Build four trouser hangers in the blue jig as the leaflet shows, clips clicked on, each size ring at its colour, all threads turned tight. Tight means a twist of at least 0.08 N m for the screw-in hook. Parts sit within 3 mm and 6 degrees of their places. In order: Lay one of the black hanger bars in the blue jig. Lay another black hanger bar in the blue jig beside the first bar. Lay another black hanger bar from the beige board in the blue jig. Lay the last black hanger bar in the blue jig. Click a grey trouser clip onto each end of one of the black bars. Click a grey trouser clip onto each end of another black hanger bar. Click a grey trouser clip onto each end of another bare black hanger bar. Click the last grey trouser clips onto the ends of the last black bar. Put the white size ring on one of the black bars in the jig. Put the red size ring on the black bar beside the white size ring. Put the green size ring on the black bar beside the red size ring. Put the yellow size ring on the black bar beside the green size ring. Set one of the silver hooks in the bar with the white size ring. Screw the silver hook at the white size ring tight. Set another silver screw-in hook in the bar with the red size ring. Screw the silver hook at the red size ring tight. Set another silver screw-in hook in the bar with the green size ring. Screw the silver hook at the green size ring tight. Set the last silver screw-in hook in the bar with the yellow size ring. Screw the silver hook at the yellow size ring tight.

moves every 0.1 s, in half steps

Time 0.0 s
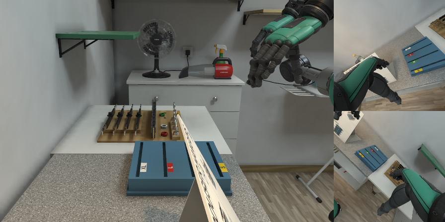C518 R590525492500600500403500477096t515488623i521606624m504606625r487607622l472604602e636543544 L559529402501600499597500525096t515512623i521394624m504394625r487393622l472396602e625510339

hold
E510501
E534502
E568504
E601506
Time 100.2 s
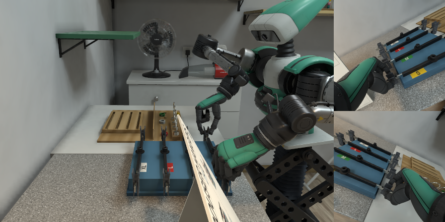C518 R535587473496596473400496501007t516531624i516562626m506545564r490542557l478541551e543524567 L535587398495596526600504502006t515468623i516438625m506455564r490458557l478459551e645547398

R500462502t499496501i499504500m500499508r500500505l501498506e507478507 L500462502t500504501m500501508r500502507l501502506
R500454502t499499501r500499503e507480505 L500456500m500500505l500501504
R500442500m500501504l500500503e509476506 L500442500m500499504r500500503l500500503
R500434500m500500502r500500502l500500502 L500432500m500500502r500500502l500500502
R500428500m500500502r500500502 L500428500m500500503r500500502
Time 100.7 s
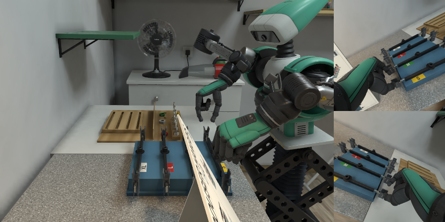C518 R535575473496596473400496501012t515528625i515566626m507544571r490540562l478540558e545518569 L535574398495596526600504502013t515472624i515434625m506456571r490459564l478460557e643547397

R500436500 L502436500
R500460500m500500502r500500502l501500501 L502460502m500500502r500500502l501500501
Rr500500502
hold
Rr500500502
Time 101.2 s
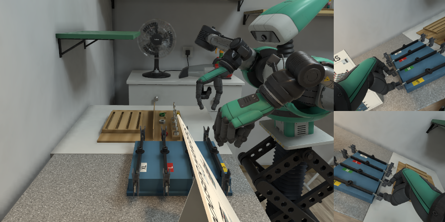C518 R535566473496596474400496501012t515528625i515566626m507543574r490540565l479539559e546516570 L535566398495596526600504502012t515472624i515434625m507457574r490459566l479460559e641546396

hold
L500500500
R502494500e494510499 L500494500e502488500
R502480500e485532495 L502478500e510454502
R502460500e483542493 L502460500500500502500e516422503
R502450502e488540490 L502450502e514408503
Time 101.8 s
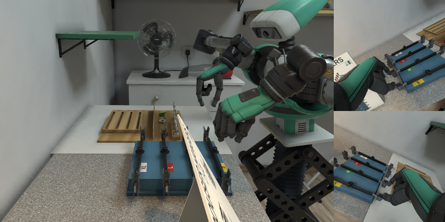C518 R535561473496596474400496501012t515528625i515566626m507543574r490541566l479539559e544521569 L535561398495596527600505502012t515472624i515434625m507457574r490459566l479460559e643538396

R500450502e496538487 L502448502e508414501
R498460502e501538486 L500456502e504422501
R496472499e503546482 L496468501500502498500e502434500
R496492499e504558480 L496488499e500458500
Re503548484 Le500484502
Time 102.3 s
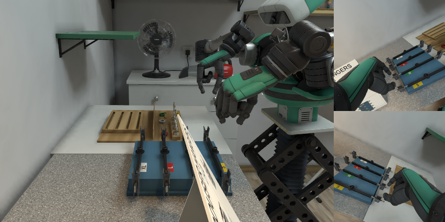C518 R535552473496596473400497501012t515528625i515566626m507543574r490541566l479539559e544532566 L535552398496596527600504501012t515472624i515434625m507457574r490459566l479460559e644520397

hold
hold
hold
B500501500
B500506500
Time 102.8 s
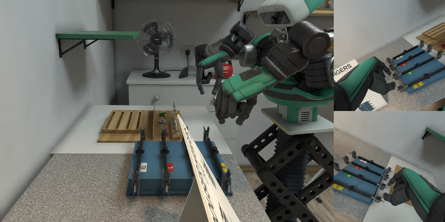C518 R535552473496596473400496501012t515528625i515566626m507543574r490541566l479539559e544535565 L535552398496596527600504502012t515472624i515434625m507457574r490459566l479460559e644520397

L500500500 B500515500
B500527500
B500537500
B501544501
B501547501
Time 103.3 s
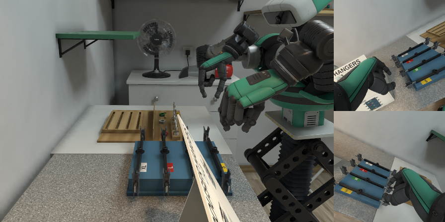C518 R535552458496596473400496501012t515528625i515566626m507543574r490541566l479539559e544535551 L535552384496596526600504502012t515472624i515434625m507457574r490459566l479460559e644520382

B501545500
B500540500
B500532500
R501498508500500500500 B500522500
B500510500
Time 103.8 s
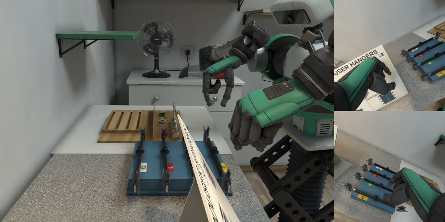C518 R536552438496596474400496501012t515528625i515566626m507543574r490541566l479539559e544535532 L536552364496596527600504502012t515472624i515434625m507457574r490459566l479460559e645520364

R499498508
hold
hold
hold
hold
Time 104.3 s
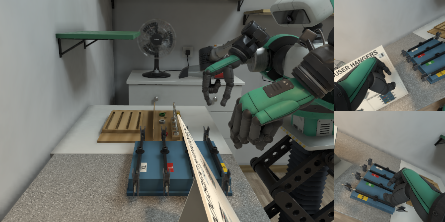C518 R536552439496596473400496501012t515528625i515566626m507543574r490541566l479539559e544534531 L536552365496596526600504502012t515472624i515434625m507457574r490459566l479460559e645520363

hold
hold
hold
hold
hold
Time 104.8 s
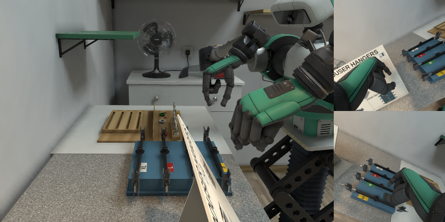C518 R536552439496596473400496501012t515528625i515566626m507543574r490541566l479539559e544535531 L536552364496596527600504502012t515472624i515434625m507457574r490459566l479460559e645520363

hold
Le497520495
Le495534493
L500498500e493538493
L500500498e493532495
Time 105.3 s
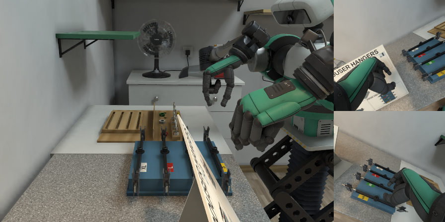C518 R536552439496596473400496501012t515528625i515566626m507543574r490541566l479539559e544534531 L536552364496596527600504502012t515472624i515434625m507457574r490459566l479460559e644525362

L500500498e495534495
Le492530497
hold
hold
hold
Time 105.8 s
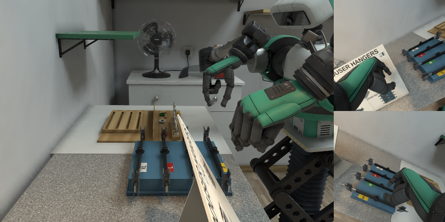C518 R536552439496596473400496501012t515528625i515566626m507543574r490541566l479539559e544535531 L536552364496596526600504501012t515472624i515434625m507457574r490459566l479460559e643530361

hold
hold
Re503514496
Re507540485 Le500506500
Re511558476
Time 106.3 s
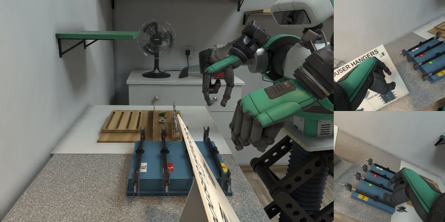C518 R535552439496596473400496501012t515528625i515566626m507543574r490541566l479539559e545538530 L536552364496596526600504501012t515472624i515434625m507457574r490459566l479460559e643530361

R500504500e516568470
R500502500e520566469
Re520556471
hold
hold
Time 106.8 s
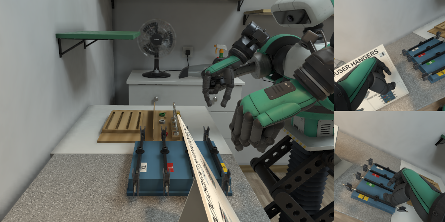C518 R536552439497596473400497501012t515528625i515566626m507543574r490541566l479539559e549552523 L536552364496596526600504501012t515472624i515434625m507457574r490459566l479460559e642531361

hold
hold
R492516521504488503500t500496500i500503500e490498541
R482534543505476505500t500494500i500506500e482490586
R474544564507468507500t500494500e482484621
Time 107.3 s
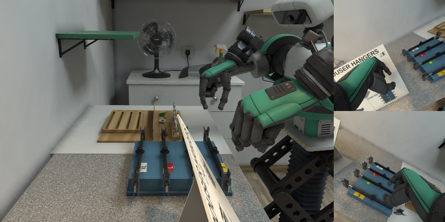C518 R533557444497597475401494490018t515524625i515570626m507543574r490541566l479539559e547552531 L536552364496596527600504501012t515472624i515434625m507457574r490459566l479460559e642531361

R470546574507466505500e495496623
R469542580509464506500e511514618
R469536580509462508500e522520612
R469526580509462508500e527514607
R469520582509464508500e534508602
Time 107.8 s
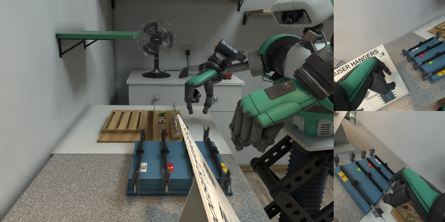C518 R525566464497598482410490458021t515521625i515572626m507543574r490541566l479539559e549553561 L536552364496596526600504501012t515472624i515434625m507457574r490459566l479460559e642531361

R468514586509464508500e539502597
R466506587509462508500
R466502587509462508500
R465500589509462508500
R465500589509464508500
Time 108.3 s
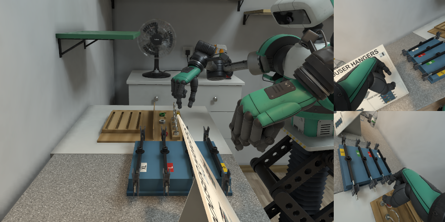C518 R516568487495599489429489430021t515521625i515572626m507543574r490541566l479539559e560553584 L536552364496596526600504501012t515472624i515434625m507457574r490459566l479460559e642531361

R465500589509464508500
R466502587509462508500
R466508585511462508500
R466514583511462508500
R469522580509462508500
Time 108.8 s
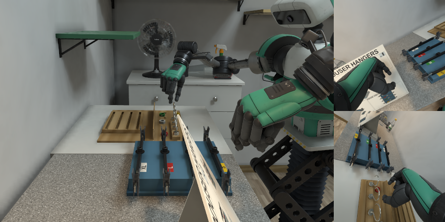C518 R507570509491599495456491411021t515521625i515572626m507543574r490541566l479539559e570550595 L536552364496596526600504501012t515472624i515434625m507457574r490459566l479460559e642531361

R472534576509462508500
R472542572511462508500
R473552570511462508500
R474556564509464508500e508506503
R477562561509464508500
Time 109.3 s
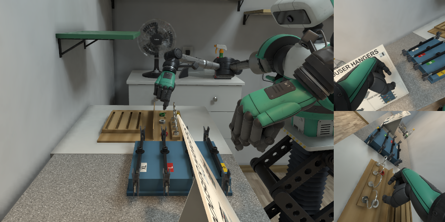C518 R500582527486599498488497401021t515521625i515572626m507543574r490541566l479539559e574552598 L536552364496596526600504501012t515472624i515434625m507457574r490459566l479460559e642531361

R480560553509466508500
R487544536507476505500
R492522519504488503500
R497508508
R499502504502498500500
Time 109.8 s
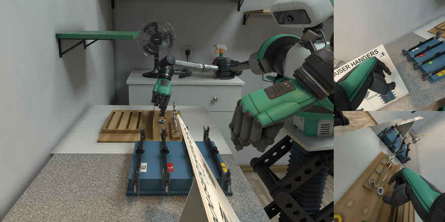C518 R497590533483599500503500400021t515521625i515572626m507543574r490541566l479539559e574554597 L536552364496596526600504501012t515472624i515434625m507457574r490459566l479460559e642531361

hold
hold
R500500500
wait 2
R500524500
R500546500t500504500i500496500
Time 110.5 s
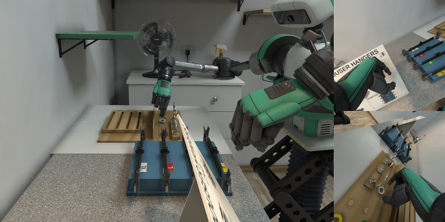C518 R497593534483599500503501400021t515521625i515572626m507543574r490541566l479539559e574555597 L536552364496596526600504501012t515472624i515434625m507457574r490459566l479460559e642531361

R500552498t500507500i500494500
R500538500i500493500
R502522500t500505500i500495500
Rt500504499i500495499r500500499
Rt501508498i501491498m500500497r500500497l500500498
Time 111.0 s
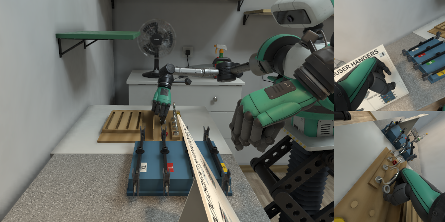C518 R497600533483599500503500400012t515528625i515566626m507543574r490541566l479539559e575557596 L536552364496596526600504501012t515472624i515434625m507457574r490459566l479460559e642531361

R500502500t501512496i502488496
Rt501511497m500500497r500500497l500500497
Rt501511497i502487496m500500497r500500497
Ri502488497m500500497l501501498
R500498502m500500497r499500497l501501498
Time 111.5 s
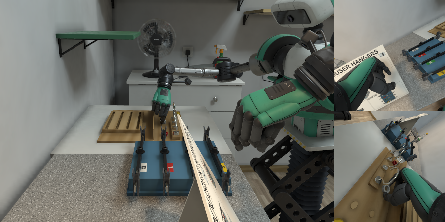C518 R497600533483599500503500400010t515529624i515564625m507544569r491540561l479540555e575557596 L536552364496596526600504501012t515472624i515434625m507457574r490459566l479460559e642531361

R500488502
R498472498m500500497r500500497l500500498
R496456477500504502500
R494444454500510502500t501512497m500500497r500501497l500500498
R490436433500512500500e469484480
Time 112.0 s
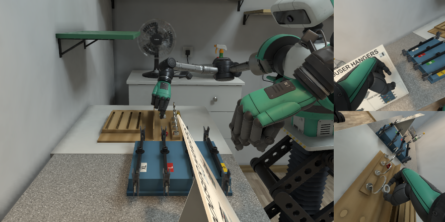C518 R496591528482598501499501400010t515529624i515564625m507544565r490541558l479540552e573556595 L536552364496596526600504501012t515472624i515434625m507457574r490459566l479460559e642531361

R488434423498514500500m500501498l500501498e459482470
R485440414498516500500e454484463
R487448408500516500500m500501499r500501499l500501499
R486460402500516500500
R484470399500516502500
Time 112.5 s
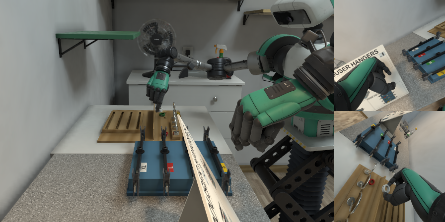C518 R493577505483599503485501401011t515529624i515564625m507545563r490542556l478542551e561552585 L536552364496596526600504501012t515472624i515434625m507457574r490459566l479460559e642531361

R482484397500514502500
R483490395500514500500
R483496395500514500500
R483498395500514502500
R485502395500514502500
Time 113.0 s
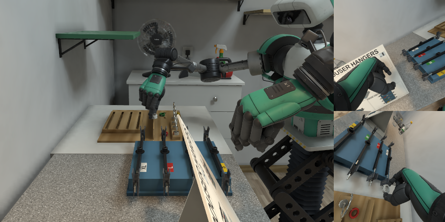C518 R488576478483598506473501404011t515529624i515564625m507545563r490542556l478542551e550551566 L536552364496596526600504501012t515472624i515434625m507457574r490459566l479460559e642531361

R485500395498516502500e473484418
R483502393498516502500
R483502395500514502500
R483506395500514500500
R483508395500514502500
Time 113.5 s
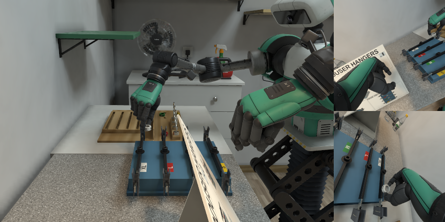C518 R484576451484598507460501408011t515529624i515564625m507545563r490542556l478542551e545546542 L536552364496596526600504501012t515472624i515434625m507457574r490459566l479460559e642531361

R484512397500514502500e503468397
R485510406500514502500e510456404
R488506435498510502500e509460430
R492504466498506502500e507478463
R496502489e501488486
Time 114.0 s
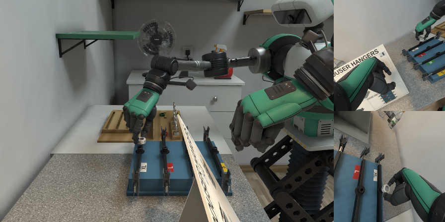C518 R482578433484598509452500412011t515529624i515564625m507545563r490542556l478542551e547538521 L536552364496596526600504501012t515472624i515434625m507457574r490459566l479460559e642531361

R496500497e501492496
Re498492500
hold
hold
hold
hold
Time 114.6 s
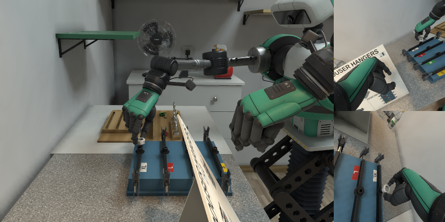C518 R482578433484598508452500412011t515529624i515564625m507545563r490542556l478542551e547537521 L536552364496596526600504501012t515472624i515434625m507457574r490459566l479460559e642531361

hold
hold
R500508500505500495500
R500516502508500491500e509488475
R502522500e504492480
R500522502e499498494
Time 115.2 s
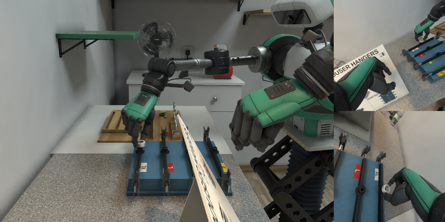C518 R482580433488599512452504412011t515529624i515564625m507545563r490542556l478542551e548535517 L536552364496596526600504501012t515472624i515434625m507457574r490459566l479460559e642531361

R502522500
R500516502
R500510502
hold
R502500500
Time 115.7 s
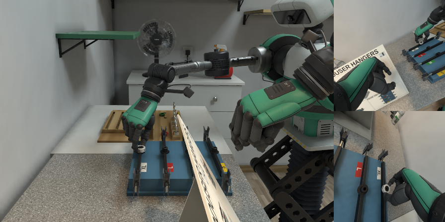C518 R482585433488599512453505412011t515529624i515564625m507545563r490542556l478542551e548537518 L536552364496596526600504501012t515472624i515434625m507457574r490459566l479460559e642531361

hold
hold
hold
hold
R498498500502500500500t501506499i501494499
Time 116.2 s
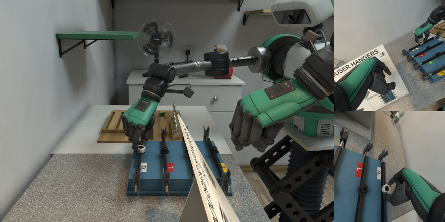C518 R482585433488599512453505412011t515529624i515565625m507545563r490542556l478542551e548537518 L536552364496596526600504501012t515472624i515434625m507457574r490459566l479460559e642531361

Rt500501500i500500501
R498496500t500499500i500501500
Rt500498500i500501500
Rt500498500i500501499
R502496500t500502500i500498500
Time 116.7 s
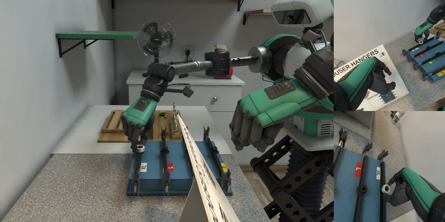C518 R481584433488598513453505412015t515526624i515567626m507545563r490542556l478542551e548536517 L536552364496596526600504501012t515472624i515434625m507457574r490459566l479460559e642531361

R502482500t500497500i500504500
R501466506500498500500t500495500i500505500m500499505r500500503l500498504
R506460532498490500500i500506499m500498507r500499504l500499503
R515466560498480498500i500503500m499498508r500498508l501498506e478486585
R523472586497474493500i500501500m499500506e478492608
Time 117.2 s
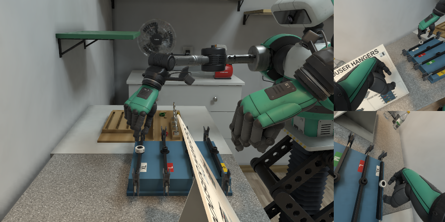C518 R483577439487599511459505409021t515522624i515572625m507543570r490541561l478540555e545534526 L536552364496596527600504501012t515472624i515434625m507457574r490459566l479460559e642531361

R527476597498470491500l500500503
R528484603498470491500r500500502l500500502
R528488601499468494500m500500502r500500502l500500502
R528496601499468492500
R528502601498468491500e515516584
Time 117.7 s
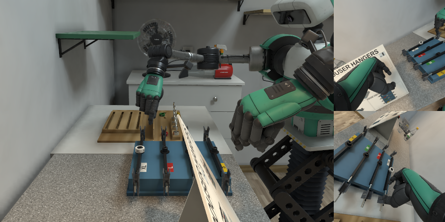C518 R490574466491599506487505401021t515522624i515573626m506543574r490540566l479539559e544536552 L536552364496596527600504501012t515472624i515434625m507457574r490459566l479460559e642531361

R528512603498468491500
R526522600498466491500
R527536597498466489500
R524546590498466491500
R522558581499468492500
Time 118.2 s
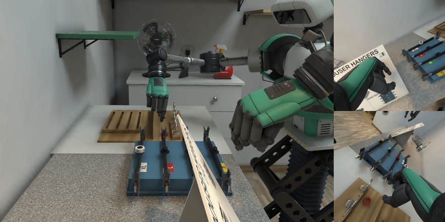C518 R497581490496600502516502401021t515522624i515573626m506543574r490540566l479539559e550543569 L536552364496596526600504501012t515472624i515434625m507457574r490459566l479460559e642531361

R519564571499470492500
R512548547499478494500e511516516
R506526523
R502510509500496498500
hold
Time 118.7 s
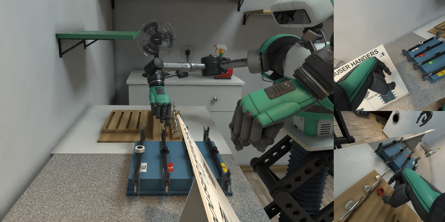C518 R499590499500600501529501404021t515522624i515573626m506543574r490540566l479539559e553547574 L536552364496596526600504501012t515472624i515434625m507457574r490459566l479460559e642531361

hold
R500500500
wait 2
R502524500
R504546503500498500500t501503500i500497500
R504552503t501505500i500494500
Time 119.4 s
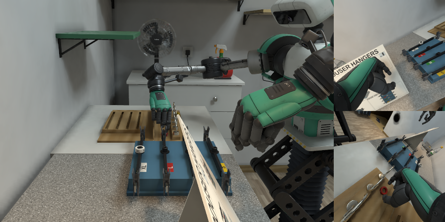C518 R499596499500600501530501405019t515523624i515571626m506543574r490540566l479539559e553549574 L536552364496596526600504501012t515472624i515434625m507457574r490459566l479460559e642531361

R502538500t500505500
R502522500t500504500i500494500
Rt500504500i500495500
Rt500502499i500496499
Rt500506499i501492498m500501498r500501498l500500499
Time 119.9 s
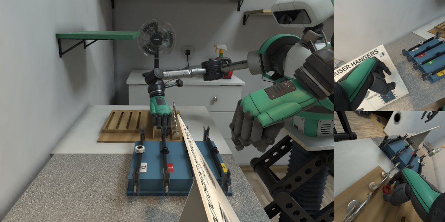C518 R500600499500600501530501405013t515527624i515566626m506543574r490540566l479539559e554552573 L536552364496596526600504501012t515472624i515434625m507457574r490459566l479460559e642531361

Rt501510497i502489496m500500497r500500497l501500497
Rt501511497m500500497
R500498500t501512497i501489497m500500497r500500497l501501497
R500486500m500500497r500500497
R501470496500502500500t501509498i501491498m500500497l500500498
